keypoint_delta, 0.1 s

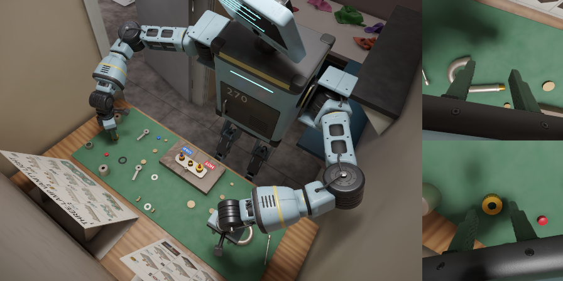R -389 997 737, 0 100 0, 39 0 -92, 45. L 103 916 249, -1 100 0, -84 0 54, 50. Base. Camera 1058, 6 81 58, 100 -7 0

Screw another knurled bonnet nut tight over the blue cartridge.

R499509503497500500500501501 L500500500 B500500500
